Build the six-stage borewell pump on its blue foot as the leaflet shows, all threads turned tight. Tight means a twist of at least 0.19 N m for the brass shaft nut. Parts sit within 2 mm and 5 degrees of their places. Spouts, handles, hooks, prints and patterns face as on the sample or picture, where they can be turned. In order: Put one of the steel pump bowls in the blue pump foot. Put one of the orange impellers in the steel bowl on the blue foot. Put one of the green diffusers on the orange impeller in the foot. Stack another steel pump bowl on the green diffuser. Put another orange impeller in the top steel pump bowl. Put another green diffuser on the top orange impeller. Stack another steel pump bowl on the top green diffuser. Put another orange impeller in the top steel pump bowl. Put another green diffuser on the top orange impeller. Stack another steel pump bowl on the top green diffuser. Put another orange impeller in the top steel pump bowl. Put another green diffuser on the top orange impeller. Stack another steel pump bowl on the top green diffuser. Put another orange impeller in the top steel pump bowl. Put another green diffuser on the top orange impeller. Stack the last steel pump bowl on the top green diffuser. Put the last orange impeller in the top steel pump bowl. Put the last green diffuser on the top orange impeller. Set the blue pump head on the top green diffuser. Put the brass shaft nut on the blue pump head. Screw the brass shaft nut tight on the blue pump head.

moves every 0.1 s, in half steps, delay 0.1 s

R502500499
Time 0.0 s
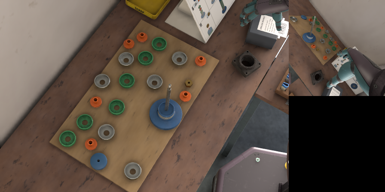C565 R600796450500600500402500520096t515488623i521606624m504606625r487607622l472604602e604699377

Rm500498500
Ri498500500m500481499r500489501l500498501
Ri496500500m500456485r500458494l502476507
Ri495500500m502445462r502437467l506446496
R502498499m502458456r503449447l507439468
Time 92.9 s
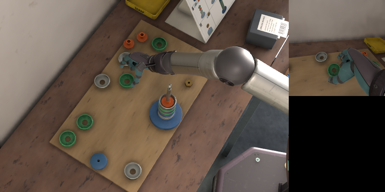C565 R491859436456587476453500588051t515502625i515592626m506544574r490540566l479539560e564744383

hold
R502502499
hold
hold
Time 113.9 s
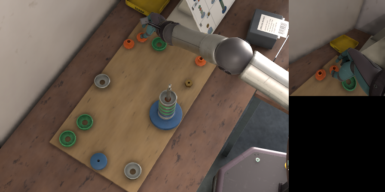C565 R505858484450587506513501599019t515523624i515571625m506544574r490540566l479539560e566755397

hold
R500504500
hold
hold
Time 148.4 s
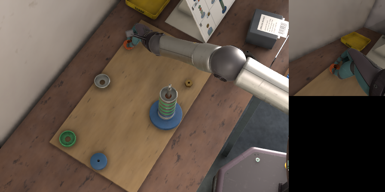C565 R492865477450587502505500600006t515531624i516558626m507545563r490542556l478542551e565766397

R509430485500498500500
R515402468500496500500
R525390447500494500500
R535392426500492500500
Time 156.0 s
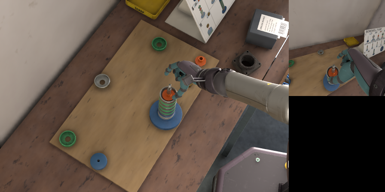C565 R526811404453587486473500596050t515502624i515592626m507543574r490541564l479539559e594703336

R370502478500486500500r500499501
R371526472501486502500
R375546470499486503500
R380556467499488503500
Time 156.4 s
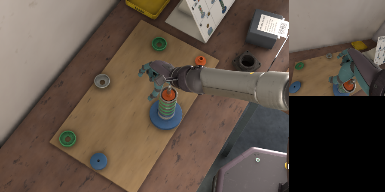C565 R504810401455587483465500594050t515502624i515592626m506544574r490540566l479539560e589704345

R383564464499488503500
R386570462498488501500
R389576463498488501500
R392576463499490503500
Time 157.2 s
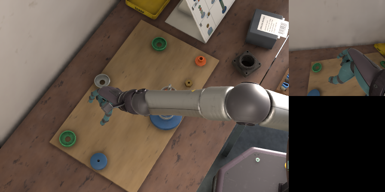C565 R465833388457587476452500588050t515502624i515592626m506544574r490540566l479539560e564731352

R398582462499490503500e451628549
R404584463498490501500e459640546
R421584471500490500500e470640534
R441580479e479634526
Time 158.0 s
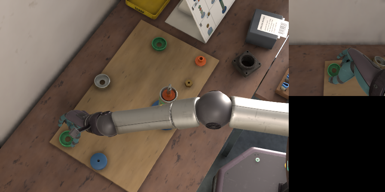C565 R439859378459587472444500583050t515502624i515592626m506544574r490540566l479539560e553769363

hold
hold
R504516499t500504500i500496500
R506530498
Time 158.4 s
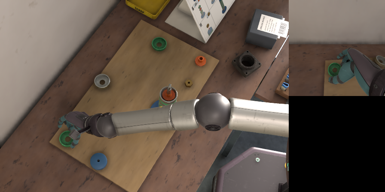C565 R439861378459587472444500583050t515502624i515592626m506544574r490540566l479539560e553771363

R506540498t500504500i500496500
R503534498t500504500i500496500
R504524499t500504500i500496500
R503514501t500504500i500496500
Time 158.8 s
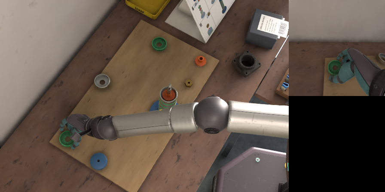C565 R439866377459587472444500583043t515507624i515587626m506544574r490540566l479539560e553776362

Rt500504500i500496500
Rt500504500i500496500
Ri500495500
Rt500499500i500500499
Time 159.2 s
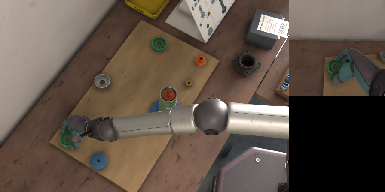C565 R439868377459587472444500583038t515510624i515582626m506544574r490540566l479539560e553778362

Rt500504500i501496500m500500499
Rt500509499i501492499m500500497r500500497l500500498
Rt500512499i501489499l501500497
Rt499512499m500500497r500500497
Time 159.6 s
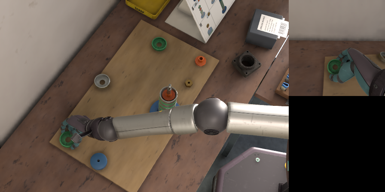C565 R439868377459587472444500583036t516511624i516580625m506544572r490540564l478539558e553778363

Rt499513499i500488499m500500497r500500497l501501497
Rm500500497r500500497
R503490501m500500497r500500497l500500498
R506478501i501489499m500500497r500500497l500500498
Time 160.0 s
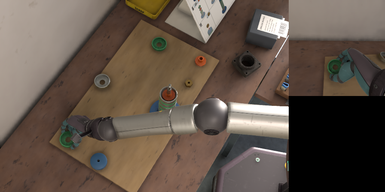C565 R439868377459587472444500583035t516511624i515579625m507544569r490540561l479540555e553778362

R511450502
R523418506t501513499m500500497r500501497l500501498
R543398510
R566390516
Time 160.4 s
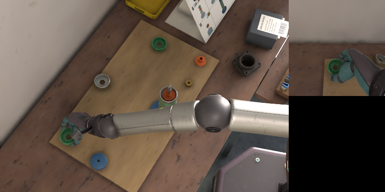C565 R441860378458587472444500583035t514512624i515580625m507544565r491541558l479540553e553770361

R586396522m500501498r499501499l500501499
R600402528
R608408529
R611412530t502513499r500502499
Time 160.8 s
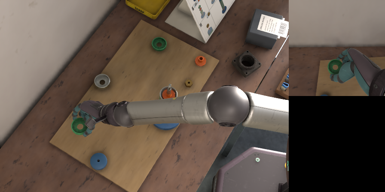C565 R455842381458586472444499583036t514512624i515580625m507545563r490542556l478542552e558745356

R612416529
R612418529
R612418529
R614420531
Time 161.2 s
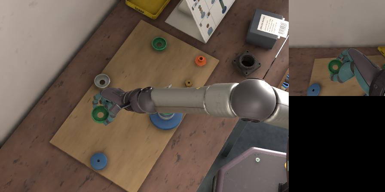C565 R473828386458586472444499583036t515512624i515580625m507545563r490543556l478542551e568726351

R614420531e582410515
R614422531e590414520
R616426534e596418525
R619430534e600424532
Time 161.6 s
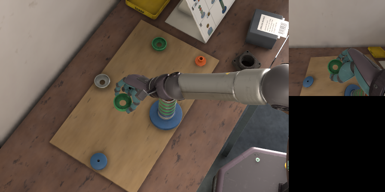C565 R492815392458586472444499583036t515512624i515580625m507545563r490543556l478542551e582710352

R620436536e604430534
R621444538e607440535
R618458537e596452530
R607476535e578466520
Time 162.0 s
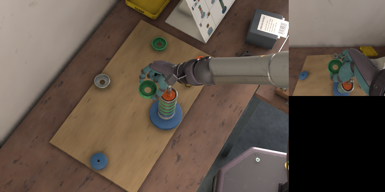C565 R512804398458587472444499583036t515512624i515580625m507545563r490543556l478542551e599698357

R587492527e552480509
R561502520e527490504
R538506511e510496501
Re503498501
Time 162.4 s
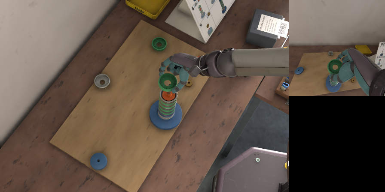C565 R525803402458587472444500583036t515512624i515580625m507545563r490543556l478542551e609693359

hold
hold
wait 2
R503512501
R502528499
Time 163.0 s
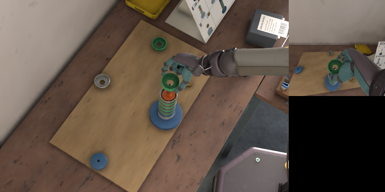C565 R527803403459587472444500583036t515512624i515580625m507545563r490543556l478542551e610693359

R502552499
R501566502500500500500
R503570501
R503564501
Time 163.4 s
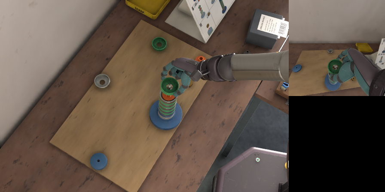C565 R526812402459587472444500583036t515512624i515580625m507545563r490543556l478542551e602696358

R503548501e442534488
R503536501e457528490
R503526501
R503522501
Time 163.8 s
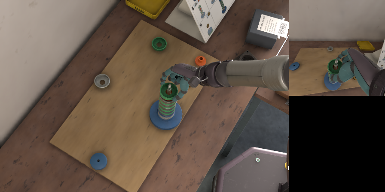C565 R526820402459587472444500583036t515512624i515580625m507545563r490543556l478542551e591702356

R502516499
R502512499
R502506499
hold
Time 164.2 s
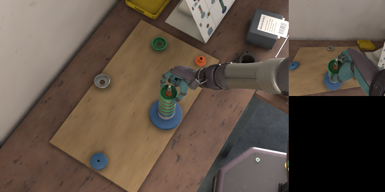C565 R526823402459587472444500583036t515512624i515580625m507545563r490543556l478542551e588705356

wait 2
R503502501t500506500i500494500
Rt499500500i500499500
Rt500498500i500502500
R504498502t500496500i500504500
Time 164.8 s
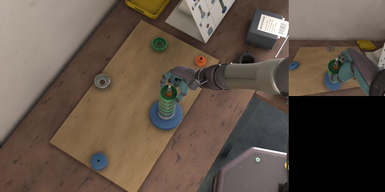C565 R526823402459587472444500583037t515511624i515581625m507545563r490543556l478542551e588705356

R513494508t500490500i500511500m500499503r500499502l500499502
R523490521m500499506r500496503l500498504
R536490541500496500500t500495500i500506500r500499505l500499503
R540494565500492500500m500500506r500499503l501498503
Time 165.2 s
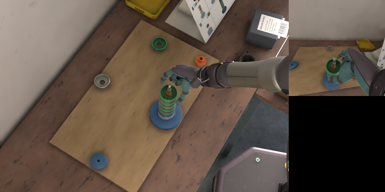C565 R528823404459587472444500583051t515502625i515591626m507544567r490541558l478540554e588704357

R523508583500486500500m500500506r500501505l501498503e488516573
R498524592500482500500l501499503e466540580
R459542587498480501500r500501503e446562578
R430552575498480501500r500500502l500500501
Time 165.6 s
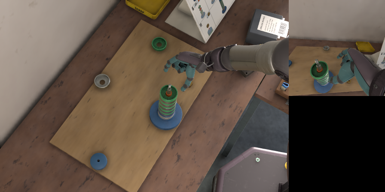C565 R531825417461587469437500578051t515502625i515591626m507544574r490541563l479538558e587706367

R405554560500480500500l500500501
R391552545500482500500l500500501
R383548534501484502500r500499501
R379548527501486502500
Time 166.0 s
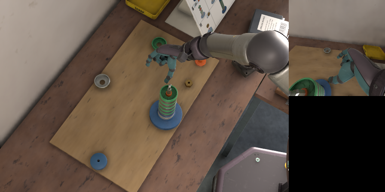C565 R515834427466587464429501570051t515502625i515591626m507544574r490541565l478538559e578719379

R377546521501488502500e448588522
R376546519501490502500
R375546518501490502500
R374548516501488502500
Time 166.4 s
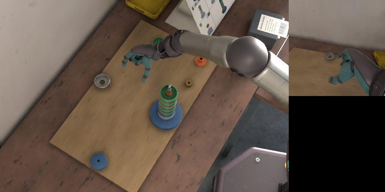C565 R495842431468587461423501564051t515502625i515591626m507544574r490540566l478539559e569734384

R378550515501488502500
R385556514501490502500
R407560511501492502500
R431562507
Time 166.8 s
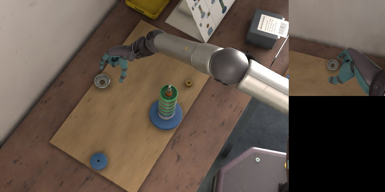C565 R474851434471587459419501559051t515502625i515591626m507544574r490540566l478539559e562753388

R458552501
R480538499501498502500
R493520497
R499508498
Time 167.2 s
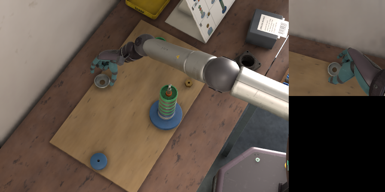C565 R467860435472587459418500557051t515502625i515591626m507544574r490540566l478539559e561770390

hold
hold
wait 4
R501498497
hold
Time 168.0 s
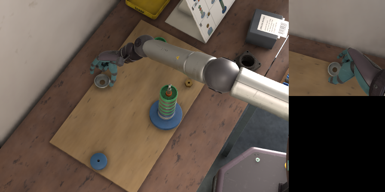C565 R467861435472587459418500557051t515502625i515591626m507544574r490540566l478539559e561771391

hold
R503498498
hold
hold
R503512501t500504500i501496500
